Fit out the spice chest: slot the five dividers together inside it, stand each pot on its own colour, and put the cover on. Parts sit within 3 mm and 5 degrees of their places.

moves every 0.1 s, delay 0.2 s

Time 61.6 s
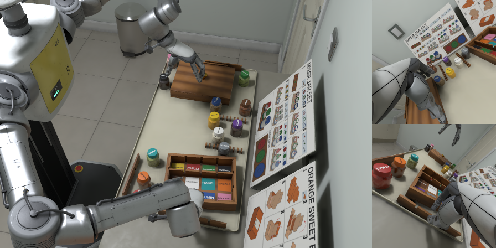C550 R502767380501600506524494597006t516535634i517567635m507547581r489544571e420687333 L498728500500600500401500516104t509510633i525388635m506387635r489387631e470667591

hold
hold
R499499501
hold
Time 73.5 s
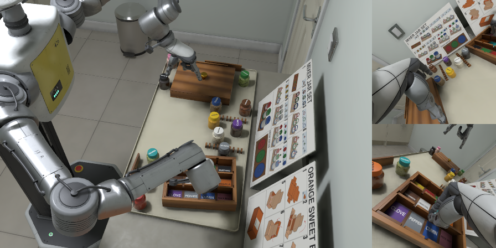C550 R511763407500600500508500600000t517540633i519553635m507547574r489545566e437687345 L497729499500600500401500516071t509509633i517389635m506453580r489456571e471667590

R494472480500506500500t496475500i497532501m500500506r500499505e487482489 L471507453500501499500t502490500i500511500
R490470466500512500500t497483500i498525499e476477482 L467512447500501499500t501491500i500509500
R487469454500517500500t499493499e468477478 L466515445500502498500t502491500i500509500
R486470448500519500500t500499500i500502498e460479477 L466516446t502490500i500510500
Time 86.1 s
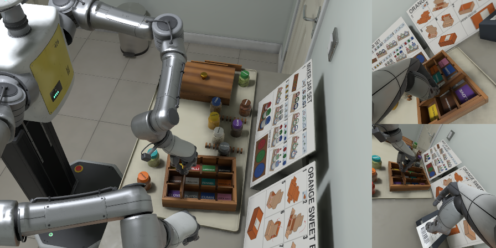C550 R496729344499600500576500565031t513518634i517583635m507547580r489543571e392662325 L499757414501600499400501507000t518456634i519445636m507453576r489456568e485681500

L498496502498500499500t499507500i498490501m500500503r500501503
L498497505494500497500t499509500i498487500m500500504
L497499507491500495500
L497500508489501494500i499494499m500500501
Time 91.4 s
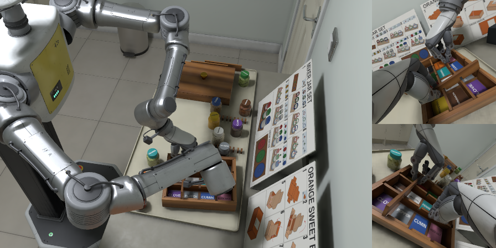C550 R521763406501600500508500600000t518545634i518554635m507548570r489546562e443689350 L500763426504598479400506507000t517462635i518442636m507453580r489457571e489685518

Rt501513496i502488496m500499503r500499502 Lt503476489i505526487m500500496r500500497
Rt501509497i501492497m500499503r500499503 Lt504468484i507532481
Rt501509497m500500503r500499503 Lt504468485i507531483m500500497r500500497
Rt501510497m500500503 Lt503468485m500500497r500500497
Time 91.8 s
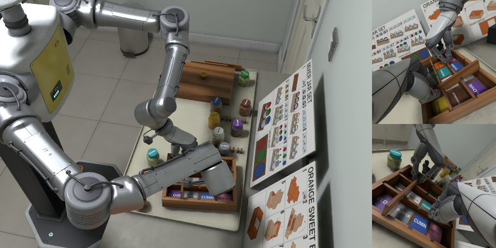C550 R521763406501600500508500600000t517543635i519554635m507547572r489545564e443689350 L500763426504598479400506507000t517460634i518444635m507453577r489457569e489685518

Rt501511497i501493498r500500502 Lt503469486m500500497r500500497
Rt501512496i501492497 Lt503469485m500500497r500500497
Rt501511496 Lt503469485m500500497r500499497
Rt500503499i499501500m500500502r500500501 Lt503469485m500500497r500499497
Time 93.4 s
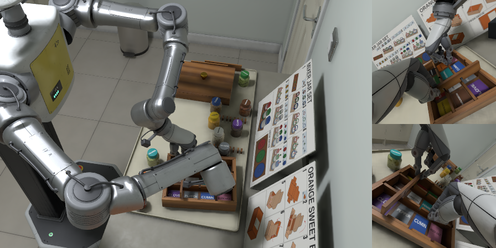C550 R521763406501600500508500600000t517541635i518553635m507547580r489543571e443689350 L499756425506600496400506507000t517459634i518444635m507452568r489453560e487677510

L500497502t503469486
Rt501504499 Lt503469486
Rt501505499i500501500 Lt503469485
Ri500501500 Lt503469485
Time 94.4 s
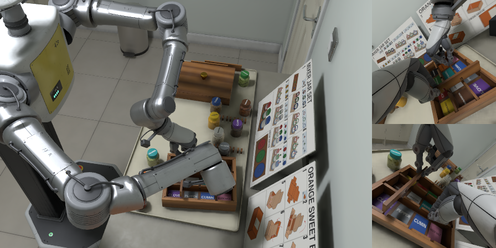C550 R521763406501600500508500600000t517542635i519555635m507547580r489543571e443689350 L500754426506600499400506508000t517459634i518444635m507452568r489453560e487676509

Rr500500497 L501502501t503469486
Ri501498499m500500497r500501497 L500503501498499499500t503469486
Rt501506498 L500502501t503469485
Rm500500498 L500502501t503469485e501508500
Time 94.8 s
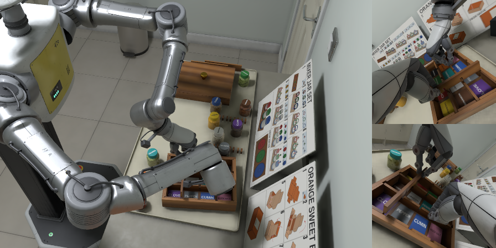C550 R521763406501600500508500600000t517542635i518554635m507547576r489544567e443689350 L500755426507600498400507506000t517459634i518444635m507452568r489453560e487677509

Rt501508497i500496498 L499503501t503469485
Rt505524490i504479490 L499505501t503469486
Rt508539479i507465479m500500499r500501498 L499505502t502470486
Rt509541478i509461476m500500497r500501497 L499504501t502470486
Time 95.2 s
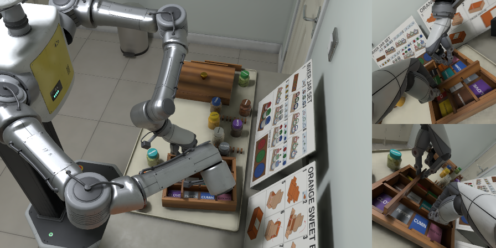C550 R521763406501600500508500600000t517544634i518555635m507547574r489544566e443689350 L500757426507600497400507506000t517459634i518444635m507452568r489453560e487679509

Rt507536482i507467481 L499504501t502469486
Rt508537481i508466480m500501497r500501498 Lt502469486
Rt508538480i508465479 Lt502470486
Rt505540479i508463478 Lt502469486
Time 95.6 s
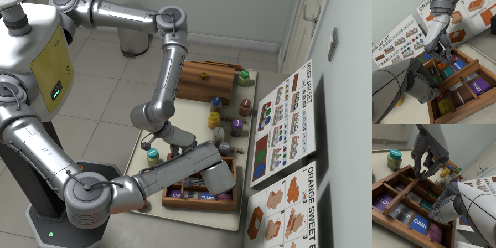C550 R521763406501600500508500600000t518545634i518554635m507547571r489546563e443689350 L500759426507600497400507506000t517459634i518444635m507452568r489453560e487680509

Rt505541478i508462477m500500499r500500499 Lt502469486
Rt505540478 Lt502472487i506529484
R499498501t504532483i506470483m500500501r500499500 L500499501t501487495i503514494
R499495501t499506495i501496496m500499506r500498505 L500498501t500501500i500499500
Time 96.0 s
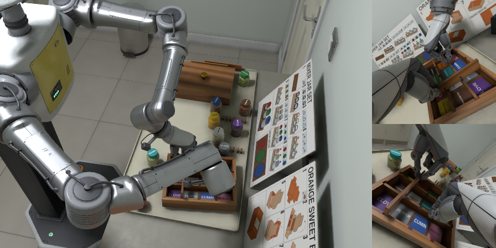C550 R521763406501600500508500600000t518545635i518554635m507548569r489546562e443689350 L500759426507600497400507506000t517459634i518444635m507452568r489453560e487680509

R499489501t496480500i498523501m500499509r500498509 L499493501
R499484501t496472500i498528500m500499508r500499509e502492501 L499487501
R495475493500503500500t496475501i498526501m500500502e495485494 L499482501t500500499i499500500
R490467480499507500500m500500502r500500502e485480485 L499481501t500501500i500499500
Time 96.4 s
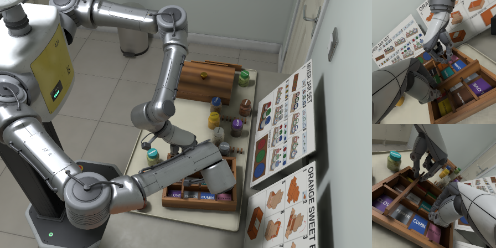C550 R521760406500600500508500600013t515530634i517571636m507547578r489544570e443687350 L500756426507600497400507506000t517462634i518442636m507452568r489453560e487678510

R484465465500511500500m500500502e474477477 L498486501t499504500i499494500m500500502r500501502
R479470455500515501500 Lt499503501i499494500m500500504r500502505
R477473449500517501500 Li499494500m500501504r500503507
R477475448500518500500 Lm500501508r500502507
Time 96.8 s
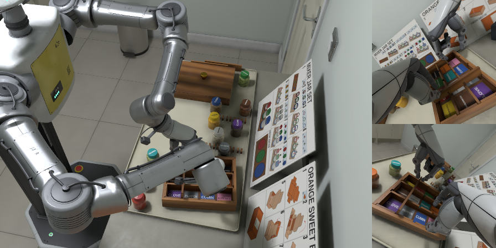C550 R515747392500600499523500597032t513518634i516584635m507547580r489544572e431677340 L500751426507600497400507506003t516464634i517438635m507452570r489455563e487676510

R477477447500518500500e457483478 Lr500501505
R477478447500518501500e460481483 L499499502m500499504r500500503
R477478448500518501500 Lm500500502r500500502
R477480447500518500500 Lm500500502
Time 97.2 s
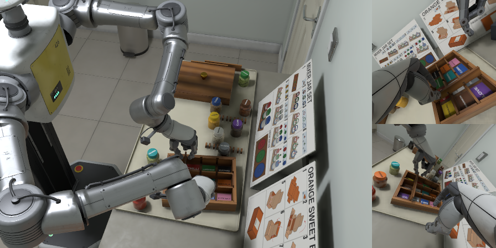C550 R506737370500600500547500588032t513517634i516584635m507547580r489544572e413669330 L500751426507600497400507506005t516465635i517435635m507452577r489457570e488675510

R478482451500516500500
R480488457500514501500 Lm500500502
R487492472500510501500
hold
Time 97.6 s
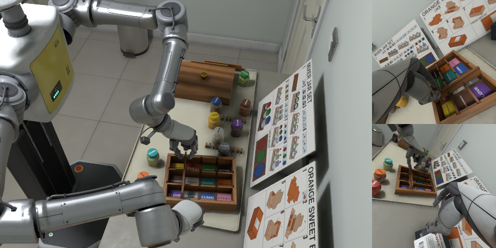C550 R497730349500600500567500574032t513517634i516584635m507547580r489544572e397664326 L500751426507600497400507506005t516465635i517435635m507453580r489457571e488675510

hold
R500499502
L499499501t500499500i500501500
L498499487501500501500t501495500i501504500
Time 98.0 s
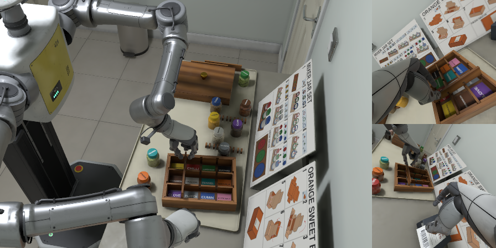C550 R496730346499600500570500572032t513517634i516584635m507547580r489544572e395663326 L500751426507600497400507506005t516465635i517435635m507453580r489457571e488675510

L497499468501500502500t501494500i501505500
L496500459501501503500t501495500i501505500
L496500460501501502500t501495500i500505500
L497500467501501502500t501495500i500505500
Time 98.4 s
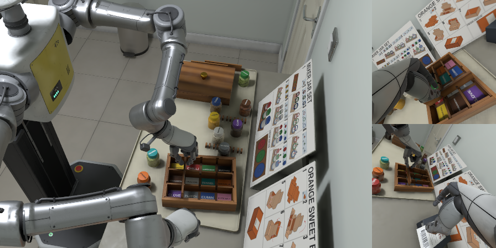C550 R496730346499600500570500572032t513517634i516584635m507547580r489544572e395663326 L499752415504600499400504507000t517459635i518439636m507453580r489457571e485677500

L497500473t500498500
L498499479499500501500t501486495i502514495m500500498r500500499
L498499483499500501500t504471487i506530486m500500496r500500497
L498504490500500501500t504470486i506529485
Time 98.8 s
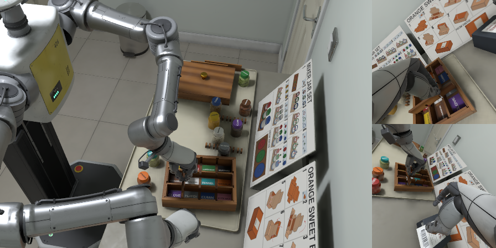C550 R496730346499600500570500572032t513517634i516584635m507547580r489544572e395663326 L498752403501600500400501507000t517456635i518444636m507453580r489457571e480678489

L499511497t504480492i504520491m500500497r500500497
L499510500t502490496i502511496m500500497r500500497
Lt503483493i503517493m500500497r500500497
L499500502t507468483i507532482m500500497r500500497
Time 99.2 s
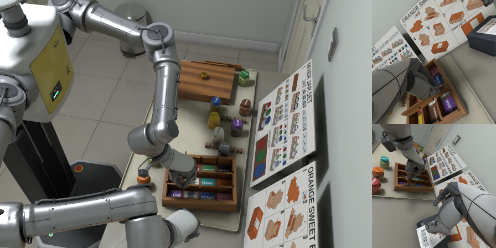C550 R496730346499600500570500572032t513517634i516584635m507547580r489544572e395663326 L498755399500600501400500507000t518455634i518444636m507452575r489457567e478681486

L499500502t509459475i509541472m500500497r500499497
Lt506459476i508542472m500500497r500499497
L500497511t506459476m500500497
L501493523t505459476m500500497r500499498
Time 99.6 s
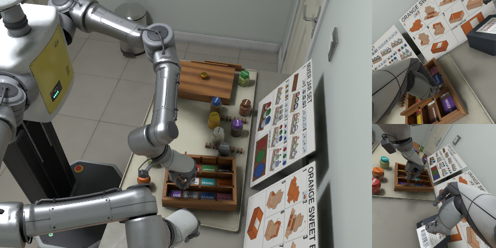C550 R496730346499600500570500572032t513517634i516584635m507547580r489544572e395663326 L498755400500600500400500507000t518454634i518445635m507452571r489456563e478681486

L502493533t505460476m500499497e515497528
L502496537t505460476r500499499
L501503528t505460476r500498499
L500511513t505460476
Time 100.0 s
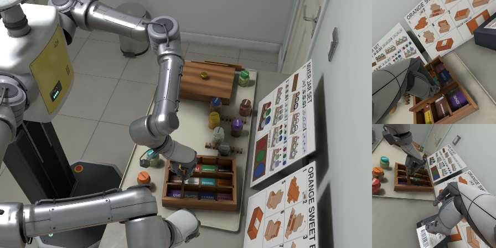C550 R496730346499600500570500572032t513517634i516584635m507547580r489544572e395663326 L499754411501600500400501507000t518453634i518444636m507452568r489455561e483679497

L498516502t505460476
L499518500t505460476
L499519501t505463479i509539476
L499518501t504466481i508537478r500501500
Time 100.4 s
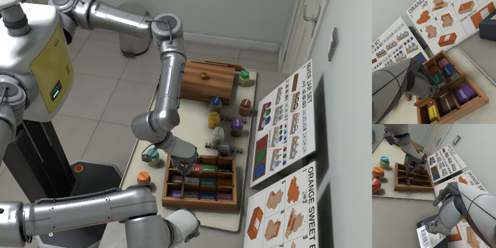C550 R496730345499600500570500572032t513517634i516584635m507547580r489544572e395663326 L499759414500600500400500507000t518452634i518444636m507451568r489453560e484682499

L499513501t504466481m500500501r500501501
Lt504471485i507532483
Lt502476489i505527487m500501502r500500502
Lt502481492i504522490m500501502r500501502
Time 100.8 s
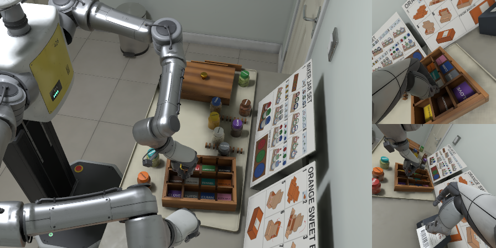C550 R496730346499600500570500572032t513517634i516584635m507547580r489544572e395663326 L499763414500600500400500507000t518452633i518443636m507451568r489454561e484684498

Lt501486495i503518493m500501503r500501502
L499497501t500489496i502515494m500500503r500501502
L499488501t499499499i501504498m500500506r500501505
L504483512500497499500t498508500i499495499m500501508r500501506
L510483528500493499500t498510500i499492500m499500506r500501506
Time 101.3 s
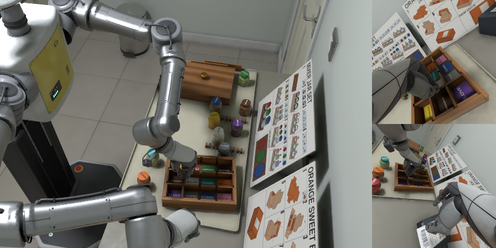C550 R496730346499600500570500572032t513517634i516584635m507547580r489544572e395663326 L499763414500600500400500507000t518454634i518443636m507453572r489455564e484683499

L516488543499489499500m499500504r500501504
L521492553500486498500e511497535
L523494558500484498500t500501500m500500501
L524495558501483498500
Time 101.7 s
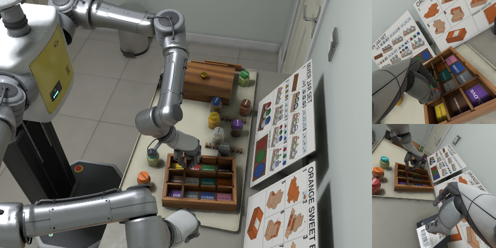C550 R496730346499600500570500572032t513517634i516584635m507547580r489544572e395663326 L504757427502600499400502496003t516464634i517436636m506453580r489457571e488679511

L524496558501483499500
L523496558501484499500
L523496558501484498500
L524497558502484498500
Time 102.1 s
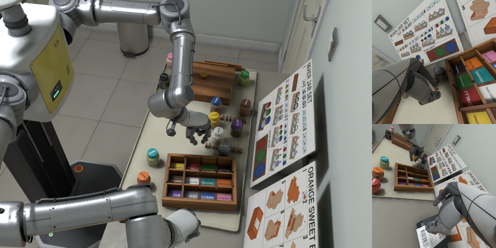C550 R496730346499600500570500572032t513517634i516584635m507547580r489544572e395663325 L515755451504600500404504472003t516464634i517436636m507453580r489457571e490676528

L524498558502484498500
L524498559501484498500
L523498558501484498500e496501535
L523498558502483498500e495503532
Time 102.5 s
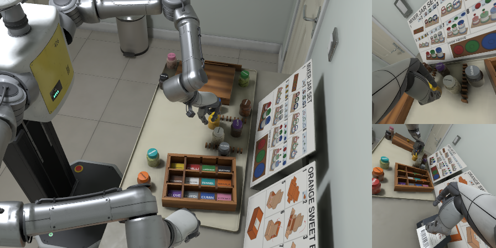C550 R496730346499600500570500572032t513517634i516584635m507547580r489544572e395663325 L525754475507600503413508451003t516464634i517436636m507453580r489457571e490674544

Re504500501 L524498558502483499500
L524499557502484499500
L523500557502484498500
L523501558502484498500
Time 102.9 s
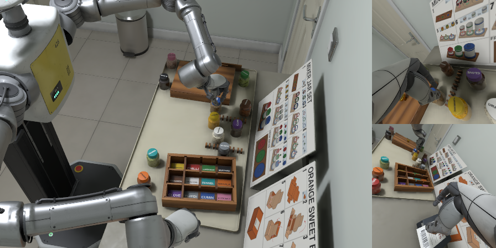C550 R496730346499600500570500572032t513517634i516584635m507547580r489544572e395663326 L535754499507600507427510432003t516464634i517436636m507453580r489457571e487674557

L524500558502484498500
L524501558502484499500
L523502558502484499500
L523503557502484498500
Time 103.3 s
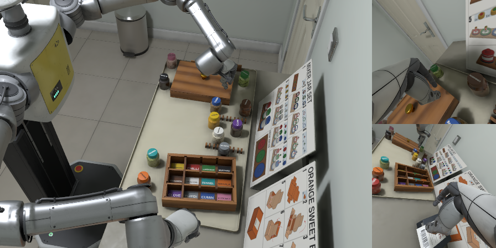C550 R496730346499600500570500572032t513517634i516584635m507547580r489544572e395663326 L545754523507599511445513417003t516464634i517436636m507453580r489457571e484675566

L524504558502484498500
L524507557502485498500
L520510550502487499500
L516513541502489499500
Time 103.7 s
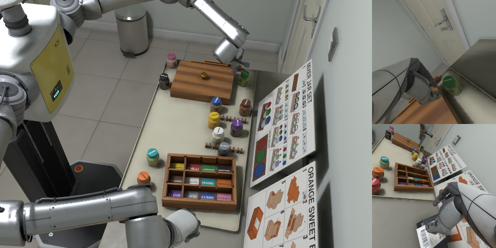C550 R496730346499600500570500572032t513517634i516584635m507547580r489544572e395663326 L556756547505599515466516407003t516464634i517436636m507453580r489457571e483678570

L510511526501493499500
L504506511501497499500
L500502502
hold
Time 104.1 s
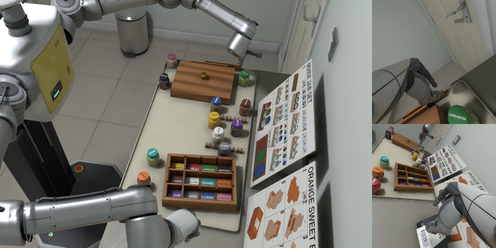C550 R496730346499600500570500572032t513517634i516584635m507547580r489544572e395663326 L562761562504598517479517404003t516464634i517436636m507453580r489457571e484682569

hold
hold
hold
hold
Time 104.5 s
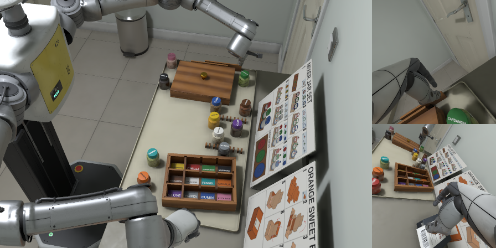C550 R496730346499600500570500572032t513517634i516584635m507547580r489544572e395663326 L562761562504598518479518404003t516464634i517436636m507453580r489457571e484683569

hold
L498499500
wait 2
L496511502
L495522504
L495518504
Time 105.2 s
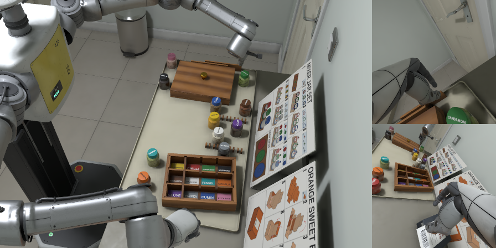C550 R496730346499600500570500572032t513517634i516584635m507547580r489544572e395663326 L562761562504598518479518404003t516464634i517436636m507453580r489457571e484683569

hold
hold
L499499500
hold
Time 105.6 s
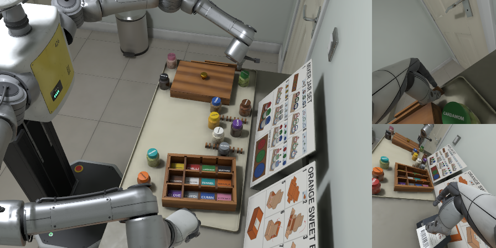C550 R496730346499600500570500572032t513517634i516584635m507547580r489544572e395663326 L560767563504598518479518404003t516464634i517436636m507453580r489457571e483686569

Lt500499500i500502500
L499500501t501496500i501506500
L499501502
Lt501496500i501506500
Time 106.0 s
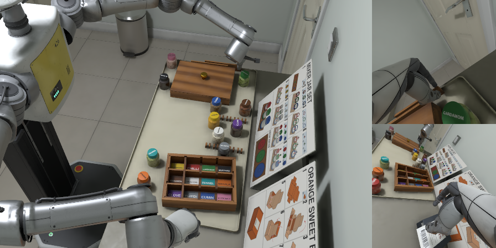C550 R496730346499600500570500572032t513517634i516584635m507547580r489544572e395663326 L560767563504598518479518404002t516463634i517436636m507453580r489457571e484686569

Lt501496500i501505499
Lt501492497i502511496m500500499r500500499
Lt502481493i504520491m500500496r500500497
Lt503473488i505527486
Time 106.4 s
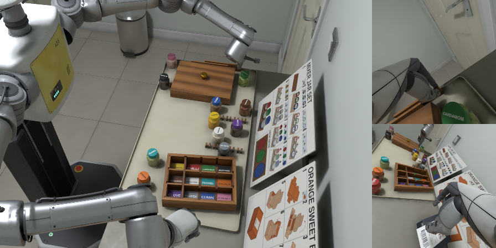C550 R496730346499600500570500572032t513517634i516584635m507547580r489544572e395663326 L560768563504598518479518404000t517460635i518441636m507453580r489457571e484686569

Lt503473488m500500497r500500497
L498496500t503472488i505526487m500500497r500500497
L498493500t503473488m500500497r500500497
L499485501t503473488m500500497r500500497
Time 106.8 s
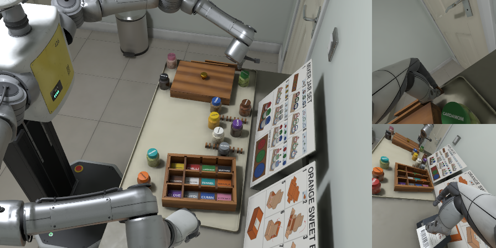C550 R496730346499600500570500572032t513517634i516584635m507547580r489544572e395663326 L560768563504598518479518404000t517459634i518444635m507453576r489457568e483686569

L499477500t503473488m500500497r500499497
L497468495500501500500t503473488m500500497r500499497
L494464486499503500500t503473488m500500497r500499497
L489468467499508501500t503473488m500500497r500499498
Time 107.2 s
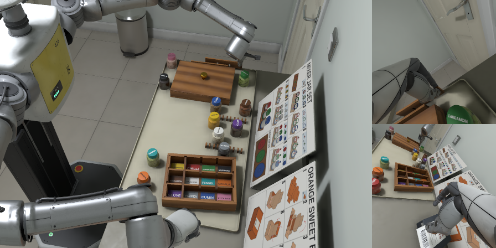C550 R496730346499600500570500572032t513517634i516584635m507547580r489544572e395663326 L560761563504598518479518404000t517459634i518443635m507452572r489456564e483681571

L484477450499512501500t503473488m500499497
L481485440499515501500t503473488r500498499
L480490438499515501500t503473488
L480492439499515502500t503473488
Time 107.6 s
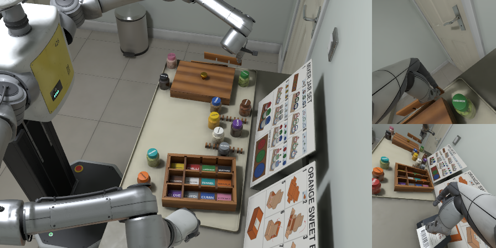C550 R496730346499600500570500572032t513517634i516584635m507547580r489544572e395663326 L556749547506599516467517407000t517459634i518443635m507452569r489455561e483673569

L481494439499515502500t503473488
L481495440499515501500t503473488
L480496439499515501500t503473488e508503472
L480497439499516502500t503473488
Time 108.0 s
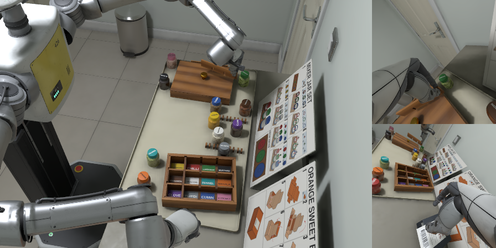C550 R496730346499600500570500572032t513517634i516584635m507547580r489544572e395663326 L548746521508599514447516417000t517459634i518443635m507451568r489453560e486670560

L481498440499516502500t503473488
L481498440498515501500t503473488
L481498439498515501500t503473488
L480499439499515502500t503473488
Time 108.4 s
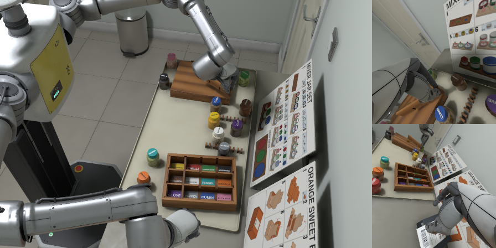C550 R496730346499600500570500572032t513517634i516584635m507547580r489544572e395663326 L540745495509599511429514431000t517459634i518443635m507451568r489453560e489671547

L480500440499515502500t503473488
L481500439499516501500t503473488
L481500440499516501500t503473488
L481500440499515501500t503473488
